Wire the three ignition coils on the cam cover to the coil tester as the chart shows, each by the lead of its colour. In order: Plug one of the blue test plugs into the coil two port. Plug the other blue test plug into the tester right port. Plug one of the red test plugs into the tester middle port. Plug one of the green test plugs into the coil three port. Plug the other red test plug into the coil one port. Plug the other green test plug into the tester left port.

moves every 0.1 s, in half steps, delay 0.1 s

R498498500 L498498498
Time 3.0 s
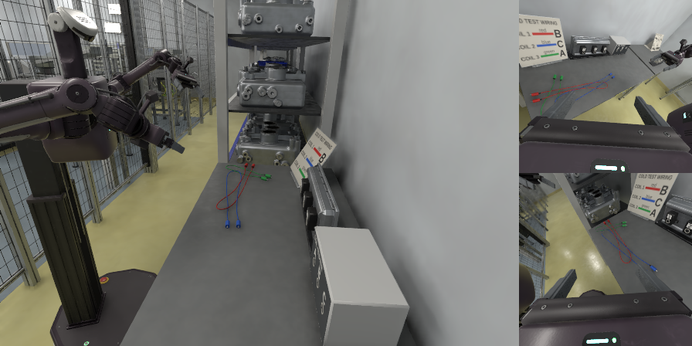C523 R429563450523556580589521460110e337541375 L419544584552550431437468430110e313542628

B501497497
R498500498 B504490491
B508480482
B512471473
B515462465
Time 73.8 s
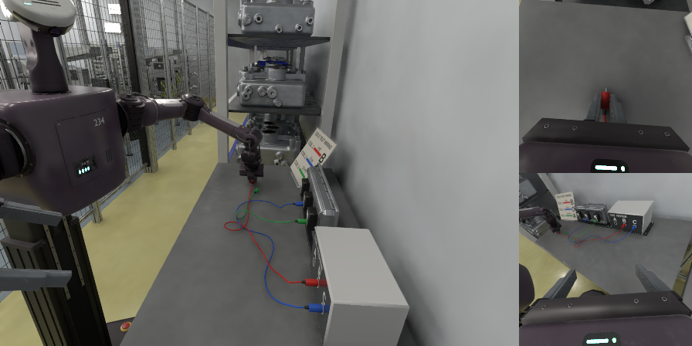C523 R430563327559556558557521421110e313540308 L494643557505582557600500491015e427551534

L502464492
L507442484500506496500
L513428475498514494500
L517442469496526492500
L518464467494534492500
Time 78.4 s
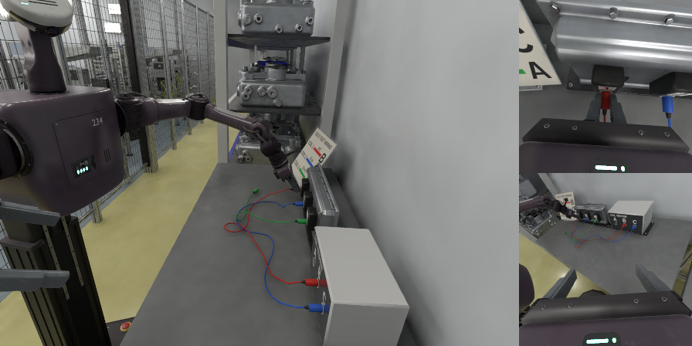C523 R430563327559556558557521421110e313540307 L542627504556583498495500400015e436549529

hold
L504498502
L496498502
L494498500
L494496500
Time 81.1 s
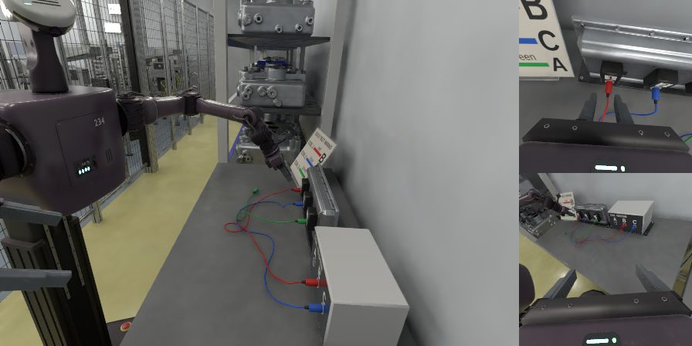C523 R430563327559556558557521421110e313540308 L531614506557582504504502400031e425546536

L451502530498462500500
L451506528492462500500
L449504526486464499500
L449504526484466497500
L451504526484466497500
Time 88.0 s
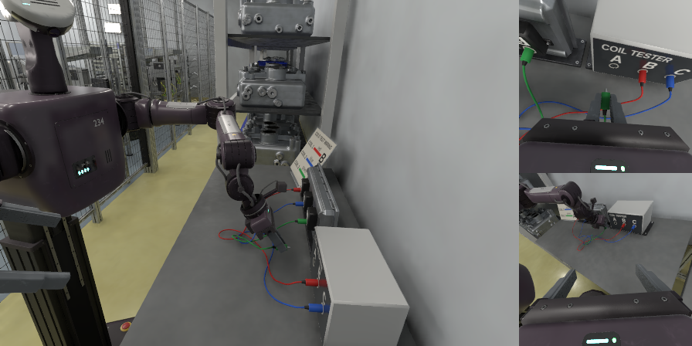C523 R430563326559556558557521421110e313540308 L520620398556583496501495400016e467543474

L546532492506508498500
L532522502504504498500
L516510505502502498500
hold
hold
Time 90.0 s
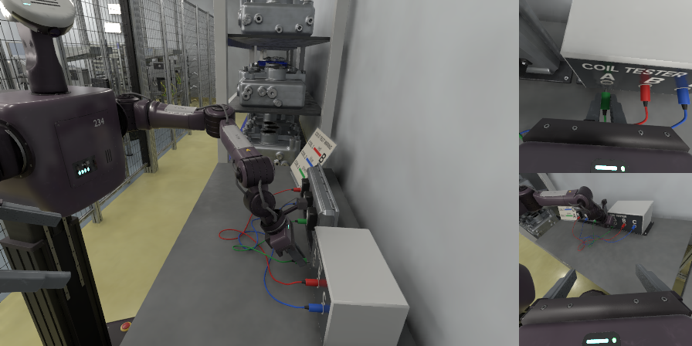C523 R430563327559556558557521421110e313540308 L533627396556583497495500400016e468547465

L510498502
L510498502
L514498503
L514498503
L518498503
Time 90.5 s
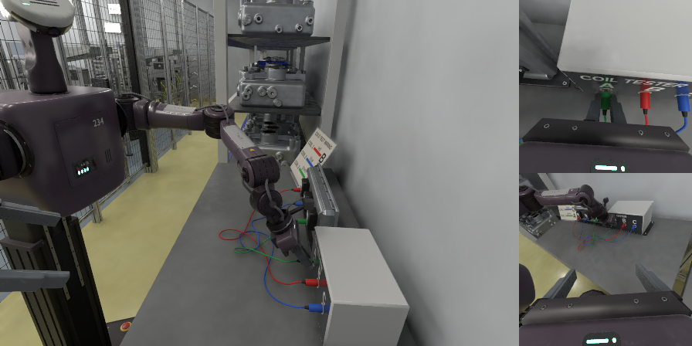C523 R430563327559556558557521421110e313540308 L536627396556583497495500400015e467547463

L520498503
L522498503
hold
L514498503
hold
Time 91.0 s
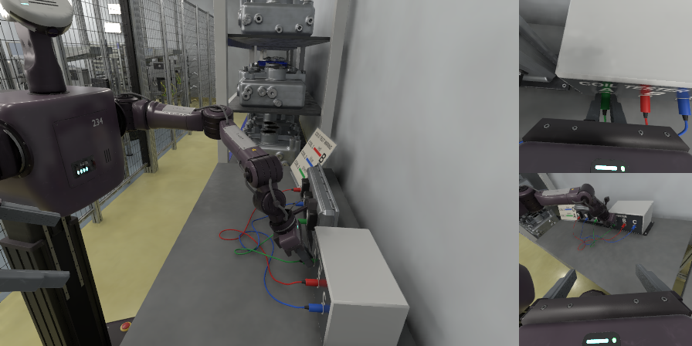C523 R430563327559556558557521421110e313540307 L537627396555583497495500400015e467548462

hold
L506498504
L498498504
L496498504
L494498502
hold
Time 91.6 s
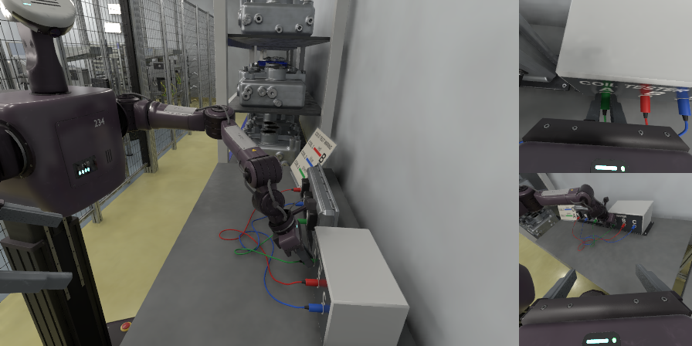C523 R431563327559556558557522421110e313540307 L537627396556583497495499400015e468548463

hold
hold
hold
L494498502500500500516
hold
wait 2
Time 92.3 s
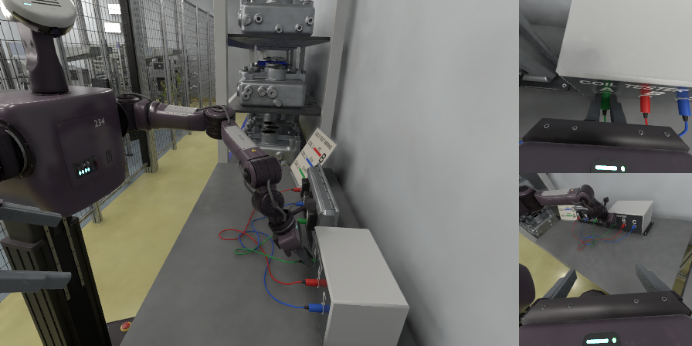C523 R430563327559556558557521421110e313540308 L537627396556582497495499400021e468548463

hold
hold
hold
hold
hold
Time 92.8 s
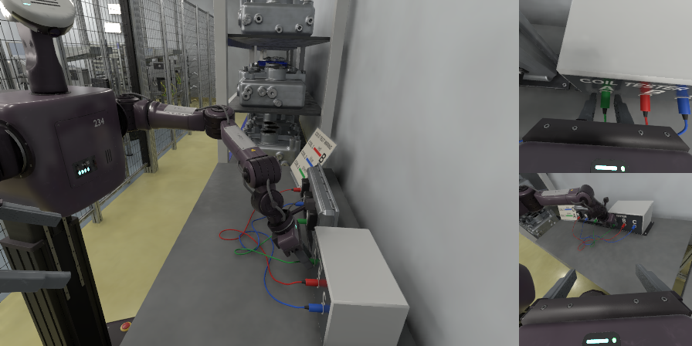C523 R430563327559556558557521421110e313540308 L537627396556583497495500400031e467548463

hold
hold
L492488504
L484472505500500500540
L470450503500500500540
L456434504500500500540
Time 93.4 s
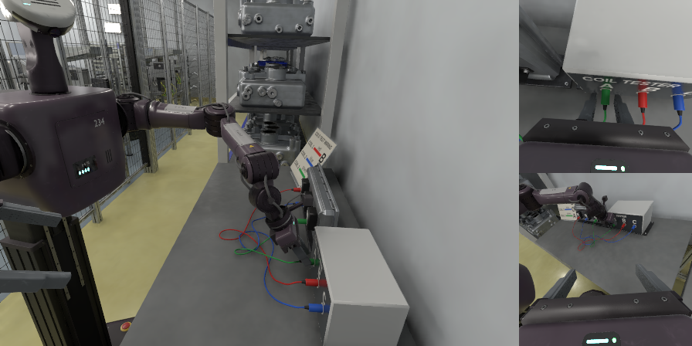C523 R430563327559556558557521421110e313540308 L534623396556583497495500400031e468546465

L440428505500500500540
L428432505500500500540e499464516
L420440506500500500540e494440508
L414448506500498500540e488420501
L414454506500498500539e484418491
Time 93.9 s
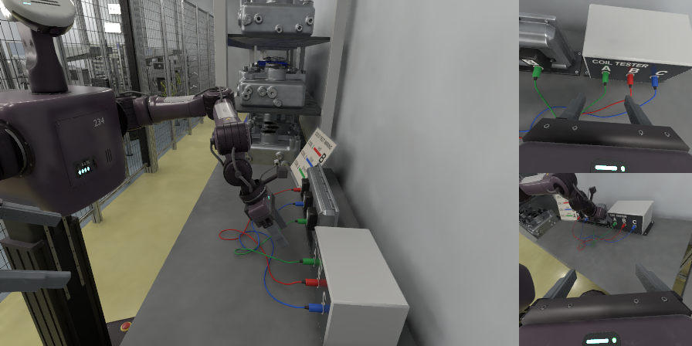C523 R430563327559556558557521421110e313540308 L516605397557582496495499400078e467535470

L422458506502500500500e479422489
L442470507e479434487
L464482506e481452489
L484492503e490476492
hold
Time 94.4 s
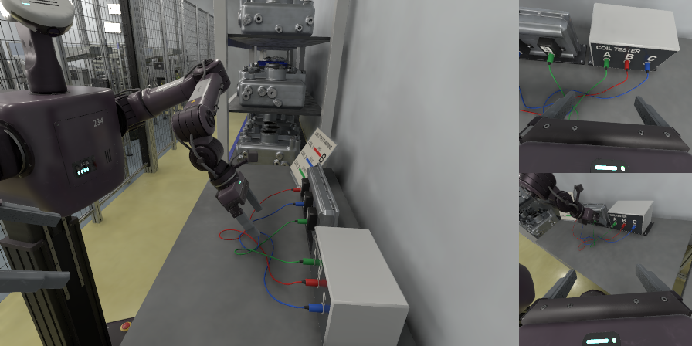C523 R430563327559556558557521421110e313540308 L501597397558582497495500400110e462516469

L498498504
hold
hold
hold
hold
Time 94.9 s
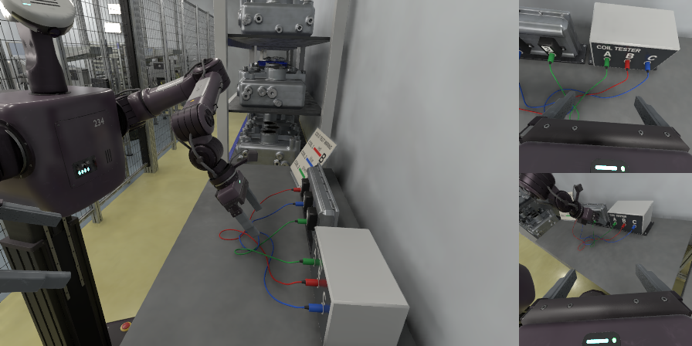C523 R430563327559556558557521421110e313540308 L500596398557582497495500400110e461515469

hold
hold
hold
hold
hold
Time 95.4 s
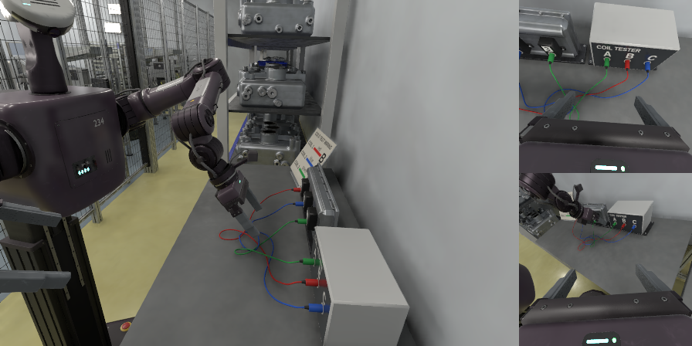C523 R430563327559556558557521421110e313540308 L500597398557582497495500400110e461515469

hold
hold
hold
hold
hold
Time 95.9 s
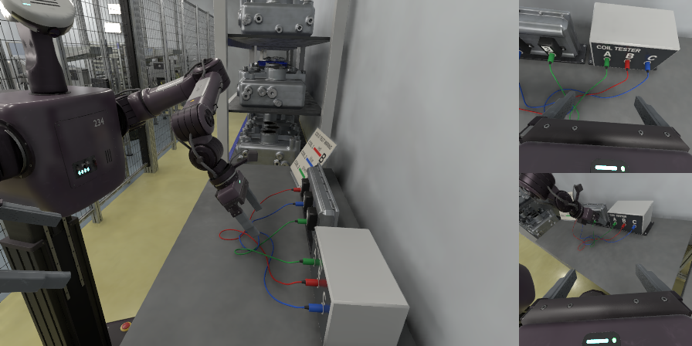C523 R430563327559556558557521421110e313540308 L500597398557582497495500400110e461515469

done
